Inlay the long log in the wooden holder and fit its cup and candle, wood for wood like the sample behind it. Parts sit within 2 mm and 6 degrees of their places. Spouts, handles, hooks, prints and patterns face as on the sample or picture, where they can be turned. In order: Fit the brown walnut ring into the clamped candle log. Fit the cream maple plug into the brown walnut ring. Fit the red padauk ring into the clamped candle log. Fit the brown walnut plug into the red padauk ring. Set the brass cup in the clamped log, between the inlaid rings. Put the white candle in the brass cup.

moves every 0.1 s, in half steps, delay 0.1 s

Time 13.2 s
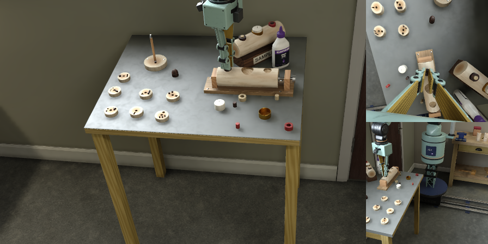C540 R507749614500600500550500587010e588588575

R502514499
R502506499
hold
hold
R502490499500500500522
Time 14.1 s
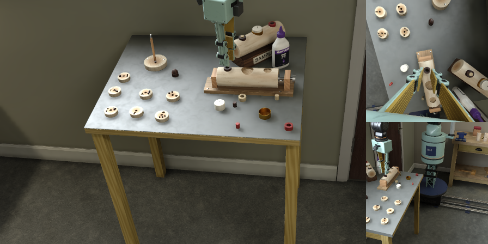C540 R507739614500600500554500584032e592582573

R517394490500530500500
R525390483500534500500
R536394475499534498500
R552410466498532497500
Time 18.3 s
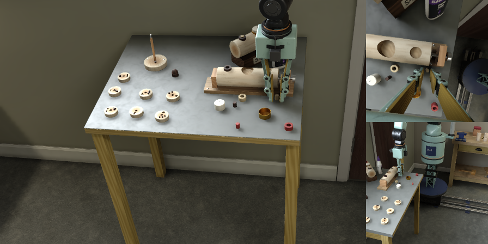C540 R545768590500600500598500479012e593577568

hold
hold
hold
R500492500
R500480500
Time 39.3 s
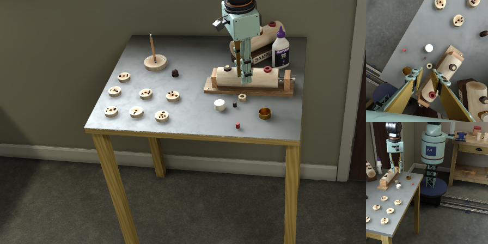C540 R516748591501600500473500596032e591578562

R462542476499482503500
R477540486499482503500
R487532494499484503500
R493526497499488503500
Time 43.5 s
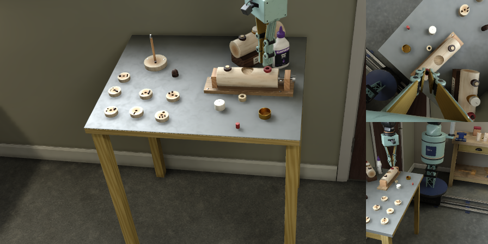C540 R539743607499600499458500591011e606567573

R503510501
hold
hold
hold
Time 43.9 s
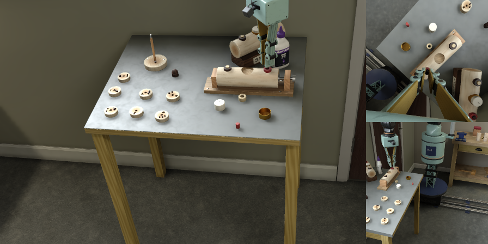C540 R540744607500600500457500590011e605567573

R498506501500504500500
R498510501500510500500
R498512501500524500500
R500508500500534500500
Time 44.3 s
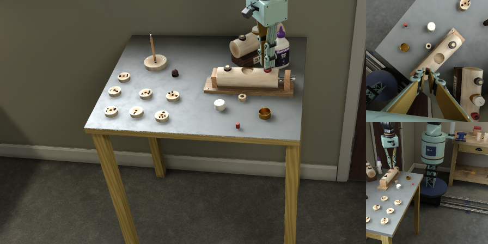C540 R540746607500600500465500594011e604569573

R500506500500540500500
R500506500500540500500
R500506500500540500500
R500508500500538500500
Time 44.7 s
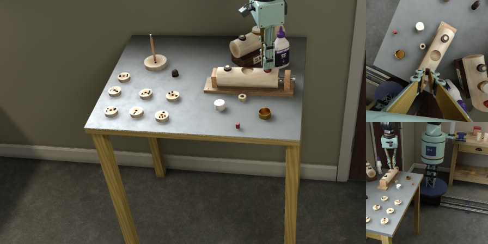C540 R540747607500600500494500600011e604569573

R500508500500532500500
R500506500500524500500
R500506500500514500500
hold
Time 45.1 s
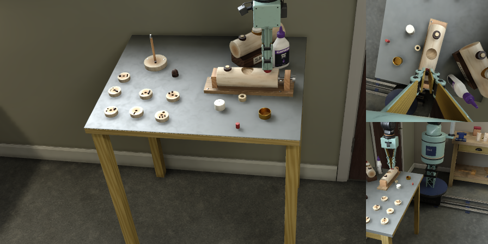C540 R540748607500600500512500599011e603570574

hold
R500502500500500500510
R500500500500500500509
hold
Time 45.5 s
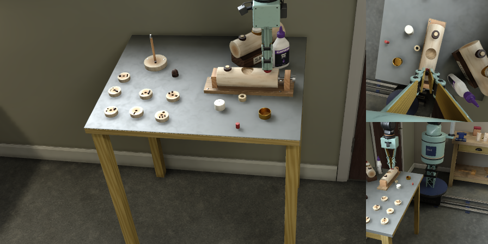C540 R540748607500600500513500599021e603570574

R500498500
R502490499
R502480499
R502474499
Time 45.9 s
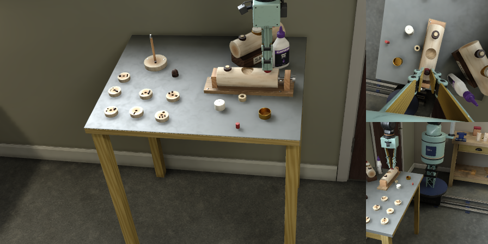C540 R540746607500600500513500599020e604568573

R500478500
R500488500
hold
hold
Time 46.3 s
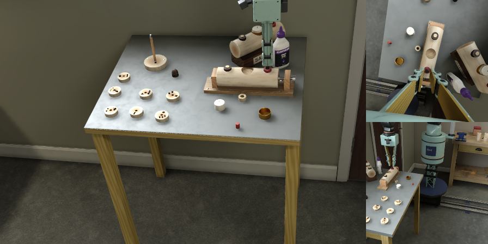C540 R540743607500600500513500599020e606566572

R500500500500500500480
hold
hold
hold
R500502500
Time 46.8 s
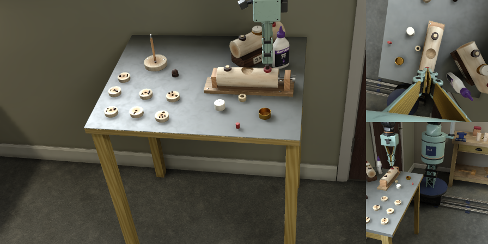C540 R540743607500600500513500599000e606566572

R500512500
R500522500
R500526500
R500520500
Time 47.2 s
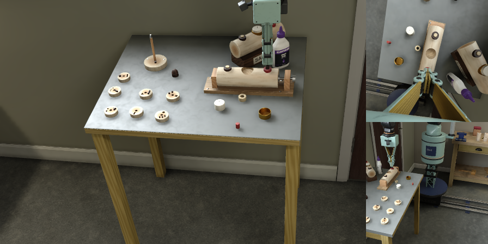C540 R540746607500600500513500599000e604568573

R500518500
R500524500
R500526500
R500526500
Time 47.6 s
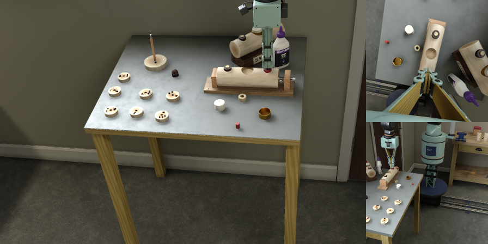C540 R540748607500600500513500599000e603570574

R500532500
R500538500
R498542501
R498544501
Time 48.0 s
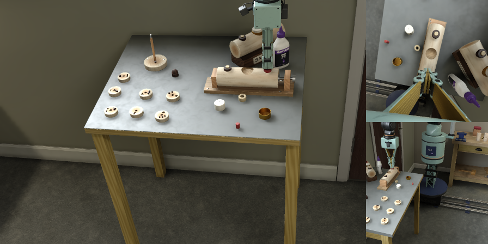C540 R540748607500600500513500599000e603570574

R498538501
R498528501
R498516501
R498508501
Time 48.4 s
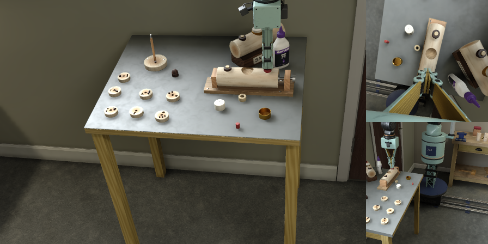C540 R540748607500600500513500599000e603570574

R500506500
hold
hold
R500492500500500500540
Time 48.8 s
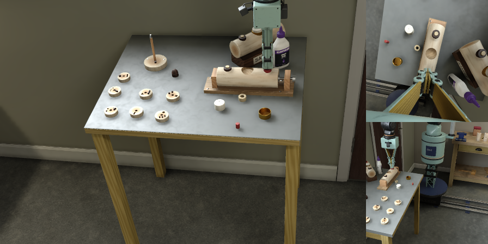C540 R540748607500600500513500599000e603570574

R497478495500500500540
R496464479500500500540
R492460460500500500540
R488478435500500500533
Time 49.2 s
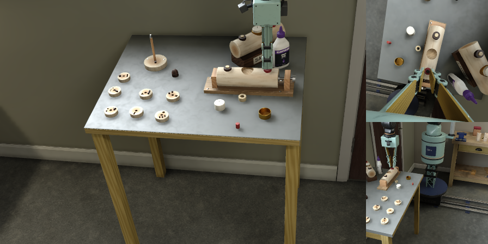C540 R539742603500600500513500599040e606565570

R483500414
R480526407
R484538409
R485546422
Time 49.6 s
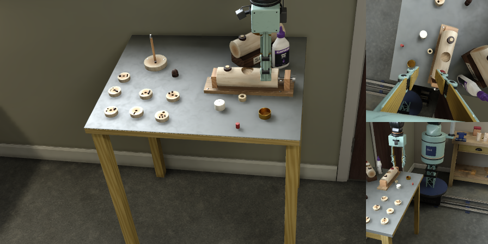C540 R536744587500600501513499599059e601565559

R488546435
R491546451
R494542464
R496530479
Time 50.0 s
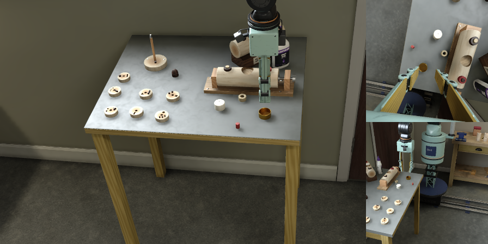C540 R534754574500600501513499599059e594571554

R497522488
R499514494
R499508498
R500502500
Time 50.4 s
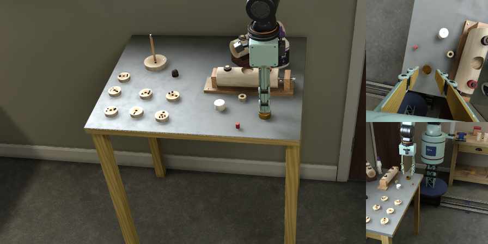C540 R533758572500600500513500599059e592573554

hold
hold
hold
R500508500
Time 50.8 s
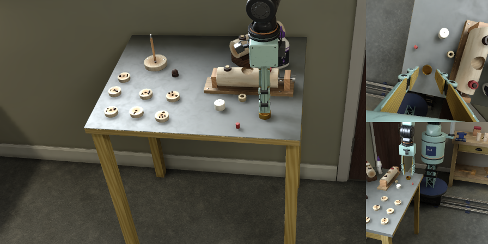C540 R533758572500600500513500599059e592573554

R500518500
R500530500
R500532500
R500530500
